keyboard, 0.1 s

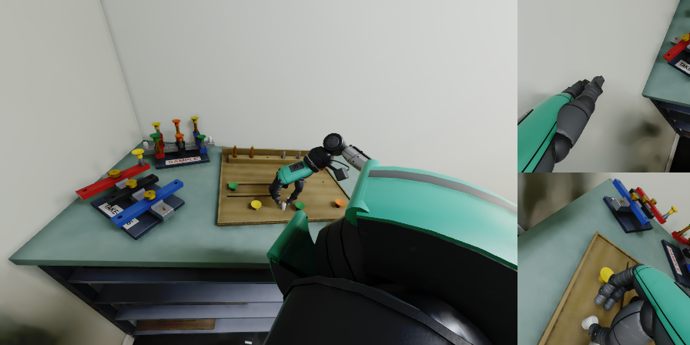R 126 385 400, 0 100 -1, -100 0 -6, 24, tips 15 27 124, 24 66 125, 7 66 125, -10 40 67, -21 39 59. L -344 112 -1, -1 100 -1, 82 0 -57, 29, tips 55 -104 74, 27 -143 97, 4 -154 102, -17 -142 101, -40 -121 88. Base. Head -55 31. Camera 1303, 6 58 81, 99 -11 0

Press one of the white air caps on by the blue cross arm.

R> d1 f3 w1
